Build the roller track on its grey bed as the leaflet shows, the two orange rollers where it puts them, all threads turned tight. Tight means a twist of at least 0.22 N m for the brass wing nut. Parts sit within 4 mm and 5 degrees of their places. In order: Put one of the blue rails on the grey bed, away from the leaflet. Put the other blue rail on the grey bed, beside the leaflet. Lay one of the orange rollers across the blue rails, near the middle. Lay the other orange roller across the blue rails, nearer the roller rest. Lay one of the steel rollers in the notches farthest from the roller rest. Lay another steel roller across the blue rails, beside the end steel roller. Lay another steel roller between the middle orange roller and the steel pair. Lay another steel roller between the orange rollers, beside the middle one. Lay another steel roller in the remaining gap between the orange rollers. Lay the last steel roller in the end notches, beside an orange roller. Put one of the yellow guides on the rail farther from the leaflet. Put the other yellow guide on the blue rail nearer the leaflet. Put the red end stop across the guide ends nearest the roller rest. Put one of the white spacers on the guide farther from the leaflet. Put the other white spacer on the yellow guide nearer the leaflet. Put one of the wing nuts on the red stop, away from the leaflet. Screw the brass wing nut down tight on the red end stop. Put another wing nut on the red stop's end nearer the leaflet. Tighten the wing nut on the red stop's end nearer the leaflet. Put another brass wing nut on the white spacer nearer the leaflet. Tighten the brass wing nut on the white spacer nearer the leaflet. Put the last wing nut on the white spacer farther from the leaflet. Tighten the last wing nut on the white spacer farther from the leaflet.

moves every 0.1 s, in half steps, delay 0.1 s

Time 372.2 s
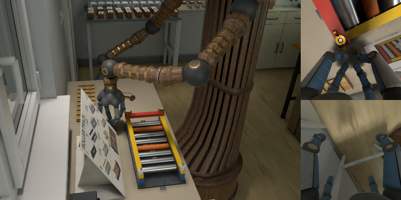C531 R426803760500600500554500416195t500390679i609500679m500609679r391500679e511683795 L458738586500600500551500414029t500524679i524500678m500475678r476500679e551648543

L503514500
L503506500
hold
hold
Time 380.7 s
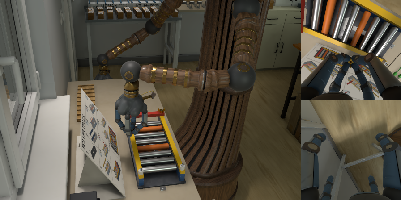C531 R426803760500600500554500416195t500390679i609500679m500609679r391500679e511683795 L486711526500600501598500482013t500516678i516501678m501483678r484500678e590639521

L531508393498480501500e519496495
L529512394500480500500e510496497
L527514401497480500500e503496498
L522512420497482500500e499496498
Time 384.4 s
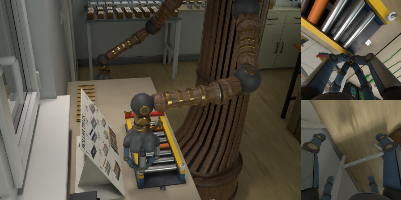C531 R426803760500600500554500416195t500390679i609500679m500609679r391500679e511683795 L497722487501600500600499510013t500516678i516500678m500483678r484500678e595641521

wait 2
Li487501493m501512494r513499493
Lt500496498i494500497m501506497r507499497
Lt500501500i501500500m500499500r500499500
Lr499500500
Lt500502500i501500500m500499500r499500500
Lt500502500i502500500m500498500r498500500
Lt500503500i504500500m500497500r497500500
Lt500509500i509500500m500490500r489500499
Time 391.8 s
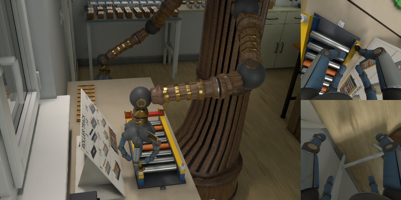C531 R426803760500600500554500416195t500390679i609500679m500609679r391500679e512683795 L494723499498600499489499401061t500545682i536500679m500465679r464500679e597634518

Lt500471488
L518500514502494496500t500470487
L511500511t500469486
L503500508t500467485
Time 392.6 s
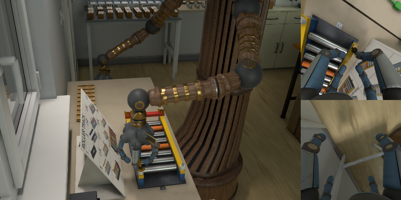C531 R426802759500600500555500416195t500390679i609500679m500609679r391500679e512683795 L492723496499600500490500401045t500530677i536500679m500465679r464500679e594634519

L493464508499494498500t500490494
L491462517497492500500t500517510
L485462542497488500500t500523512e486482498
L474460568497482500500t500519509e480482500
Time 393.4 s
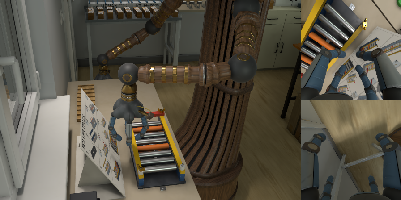C531 R426803760500600500554500416195t500390679i609500679m500609679r391500679e511683795 L482708518500600494513494401051t500536679i536500679m500465679r464500679e587628519

L464494604491462502500e443510521
L464500604492458503500e437514526
L465504602491456505500
L465506602489456506500
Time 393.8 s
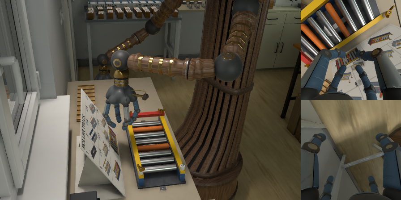C531 R426803760500600500554500416195t500390679i609500679m500609679r391500679e511683795 L472707543501599486546488412051t500536679i536500679m500465679r464500679e572631524

L466510604489456506500
L465510602489454509500e425524547
L465510602490454510500e423520551
L465512602490456510500e424524559
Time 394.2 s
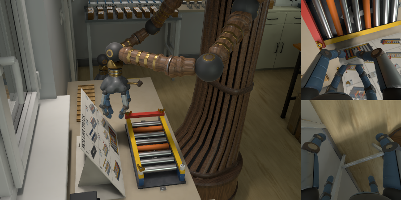C531 R426803760500600500554500416195t500390679i609500679m500609679r391500679e511683795 L465709563501598479570484431051t500536679i536500679m500465679r464500679e561635531

L463514599489454511500e423526567
L455518595487452513500e419524578
L443528580487450515500e417524586
L430540556485448517500e422524593
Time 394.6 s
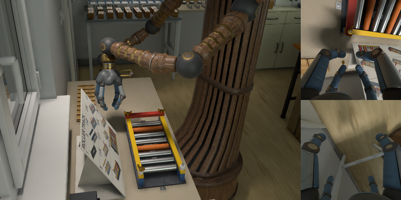C531 R426803760500600500554500416195t500390679i609500679m500609679r391500679e511683795 L455713584502596471591486461051t500536679i536500679m500465679r464500679e544640545

L423550524486450518500e434522588
L421556490488458517500e447516579
L432552471491468515500e460510563
L450542471493478513500
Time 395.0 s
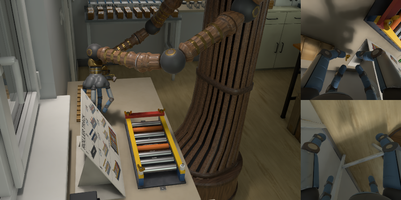C531 R426803760500600500554500416195t500390679i609500679m500609679r391500679e511683795 L438725587504593462600494496051t500536679i536500679m500465679r464500679e529644564

L465532474496486511500
L477526480496492508500
L488518484498496507500
L497510490500498503500
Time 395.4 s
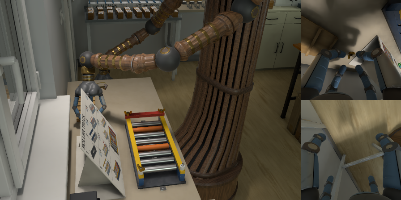C531 R426803760500600500554500416195t500390679i609500679m500609679r391500679e512683795 L431732583504591459600499507051t500536679i536500679m500465679r464500679e524646573

hold
hold
hold
hold
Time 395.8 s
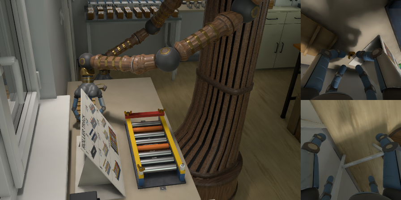C531 R426803760500600500554500416195t500390679i609500679m500609679r391500679e512683795 L430733582503591459600500508051t500536679i536500679m500465679r464500679e524646574

hold
L505498496
hold
hold
Lt500499500i499500500r501500500
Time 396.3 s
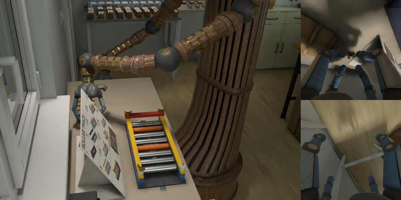C531 R426803760500600500554500416195t500390679i609500679m500609679r391500679e512683795 L431733581503591459600500508051t500536679i536500679m500465679r464500679e524646573

Lt500494500i494500500m500506500r506500500
Lt500491500i492500500m500508500r508500500
Lt500492496i488500495m500512495r512500495
Lt500498500i498500500m500502500r502500500
Lt500499500i499500500m500501500r501500500
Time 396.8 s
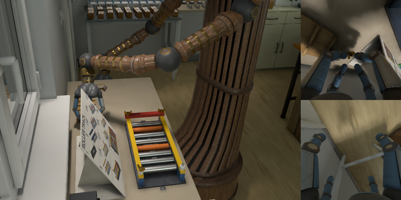C531 R426803760500600500554500416195t500390679i609500679m500609679r391500679e512683795 L431733581503591459600500508036t500528678i528500678m500472678r472500678e524646573

Lt500491496i487500494m500513494r513500494
Lt500499501i500500501m500500501r501500501
Lt500498500i497500499m500503499r504500499
Lt500491496i487500493m500513493r514500493
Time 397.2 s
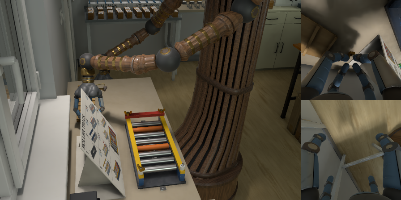C531 R426803760500600500554500416195t500390679i609500679m500609679r391500679e512683795 L431733581503591459600500508022t500522676i520500675m500480675r480500675e524646573

Lt500499500i500500501m500500501r500500501
Lt500494497i492500496m500508496r508500496
Lt500507504i510500506m500490506r489500506
hold
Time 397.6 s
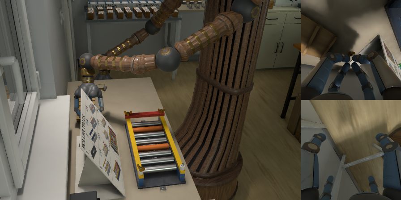C531 R426803760500600500554500416195t500390679i609500679m500609679r391500679e512683795 L431733581503591459600500508017t500519676i517500674m500483674r484500675e524646573

hold
L503498498
L505498484
L507500470
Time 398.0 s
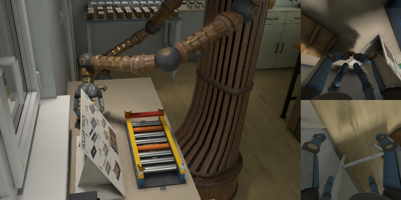C531 R426803760500600500554500416195t500390679i609500679m500609679r391500679e512683795 L431733581503591459600500508029t500525679i524500678m500476678r476500679e525646573

L507502460
L507502457
L506510468
L504520479
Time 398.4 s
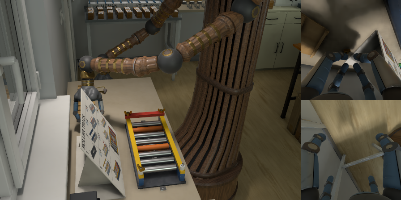C531 R426803760500600500554500416195t500390679i609500679m500609679r391500679e512683795 L431733573503591460600500508029t500525679i524500678m500476678r476500679e527647570

L504520492
L503516498
hold
hold
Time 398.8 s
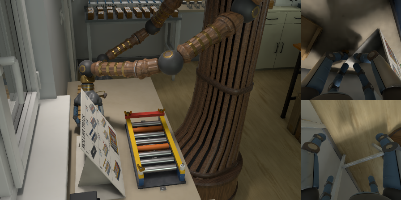C531 R426803760500600500554500416195t500390679i609500679m500609679r391500679e512683795 L432738571503591460600500508029t500525679i524500678m500476678r476500679e527649570

hold
L501500502
L501500504e496494508
L501500512e491494512
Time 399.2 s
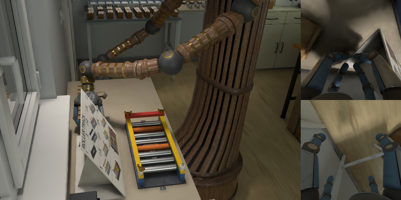C531 R426803760500600500554500416195t500390679i609500679m500609679r391500679e512683795 L432738571503591459600500508029t500525679i524500678m500476678r476500679e527649570

L501498517
L498498524
L496498528i502500501
L498498530
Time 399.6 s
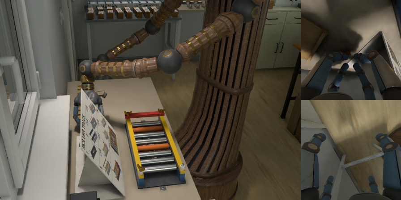C531 R426803760500600500554500416195t500390679i609500679m500609679r391500679e511683795 L431738574503591459600500508029t500525679i523500678m500476678r476500679e526648572

L499498528
L498498524
L499498516
L502498506i502500501
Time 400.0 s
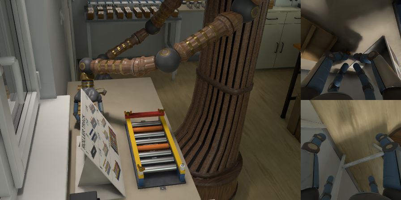C531 R426803760500600500554500416195t500390679i609500679m500609679r391500679e511683795 L430738581503591459600500508029t500525679i524500678m500476678r476500679e524649576

L503496500
L503488500
L503482500
L503486498i500501500
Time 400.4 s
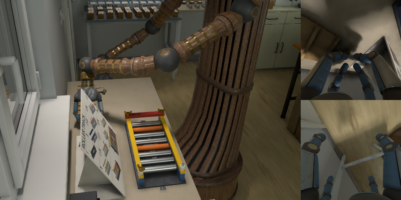C531 R426803760500600500554500416195t500390679i609500679m500609679r391500679e511683795 L430737582503591459600500508029t500525679i525500679m500476678r476500679e524648576

Li499500499
hold
hold
L502478506502506499500
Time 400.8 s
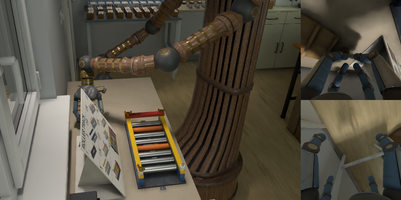C531 R426803760500600500554500416195t500390679i609500679m500609679r391500679e511683795 L430736581503591459600500508029t500525679i524500678m500476678r476500679e524648575

L505458509506512498500e497476482
L506446508514524492500e505472471
L508448504520536487500e510476467
L504462502526546485500e512482470
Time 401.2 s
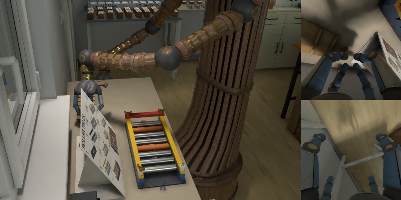C531 R426803760500600500554500416195t500390679i609500679m500609679r391500679e511683795 L430727583502594466600496494029t500525679i524500678m500476678r476500679e525644571

L501480504529550488500e509486475
L499496506528552491500e509496483
L501502504527550492500
L500510503526546495500
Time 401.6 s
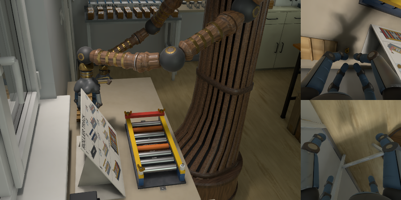C531 R426803760500600500554500416195t500390679i609500679m500609679r391500679e511683795 L430724585500599485590493456029t500525679i524500678m500476678r476500679e528641564

L500516497522542499500
L503522498516530501500
L503522500510518500500
L503514500
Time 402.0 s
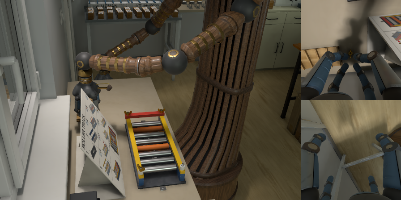C531 R426803760500600500554500416195t500390679i609500679m500609679r391500679e511683795 L429729585500600499574499433029t500525679i524500678m500476678r476500679e530644562

L503506500501502502500
hold
hold
hold
